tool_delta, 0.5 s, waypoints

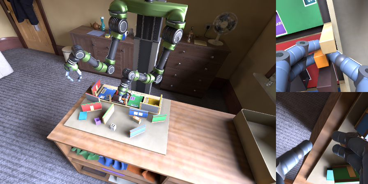R -443 648 808, 0 100 0, 95 0 31, 30, tips 0 -24 146, 12 23 146, -12 23 147. L -56 764 722, 4 100 6, -58 8 -81, 8, tips 0 14 145, 12 -9 146, -12 -12 146. Base. Camera 825, 6 68 73, 100 -8 0

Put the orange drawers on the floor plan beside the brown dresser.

R500500500500500500499t500500500i500500500m500500500 L500500504493500502492t500495498i500500500m500509496 B500500500
